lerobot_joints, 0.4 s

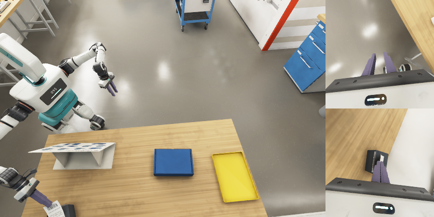R joints 123 89 -117 96 70 -53 -45, 555 -586 938, 71 -20 -67, 55 -44 71, 0. L joints 113 45 -93 99 100 -95 55, 493 216 972, 17 0 -99, 2 -100 0, 30. Torso joints 250. Base. Camera 1180 -358 1960, -23 49 -84, 92 39 -2
{"right_j1.pos": 123.5, "right_j2.pos": 89.2, "right_j3.pos": -117.0, "right_j4.pos": 96.3, "right_j5.pos": 69.9, "right_j6.pos": -53.0, "right_j7.pos": -44.7, "right_grip.pos": 0, "left_j1.pos": 113.0, "left_j2.pos": 44.9, "left_j3.pos": -92.8, "left_j4.pos": 98.8, "left_j5.pos": 100.2, "left_j6.pos": -95.1, "left_j7.pos": 55.3, "left_grip.pos": 23, "t1.pos": 250.0, "forward.pos": 0.0, "left.pos": 0.0, "turn_left.pos": 0.0}

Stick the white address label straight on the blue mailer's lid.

{"right_j1.pos": 126.8, "right_j2.pos": 84.0, "right_j3.pos": -109.8, "right_j4.pos": 94.5, "right_j5.pos": 73.6, "right_j6.pos": -63.9, "right_j7.pos": -45.4, "right_grip.pos": 0, "left_j1.pos": 113.0, "left_j2.pos": 44.9, "left_j3.pos": -92.8, "left_j4.pos": 98.8, "left_j5.pos": 100.1, "left_j6.pos": -95.1, "left_j7.pos": 55.3, "left_grip.pos": 23, "t1.pos": 250.2, "forward.pos": 0.2, "left.pos": 0.0, "turn_left.pos": 0.0}
